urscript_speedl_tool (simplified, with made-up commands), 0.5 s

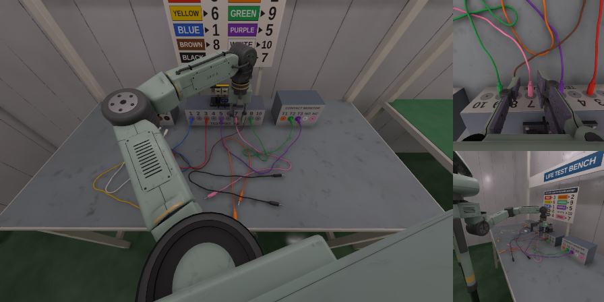R 49 437 524, 0 100 0, -100 0 3, 32. Base. Head -18 52. Camera 525, 0 79 62, 100 0 0

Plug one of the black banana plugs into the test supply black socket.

speedl(in_tool([0.170, -0.104, -0.017, 0.00, -0.01, 1.16]), a=5)
rq_move(178)
set_base([0.000, 0.000, 0.000])
set_head([0.00, 0.00])
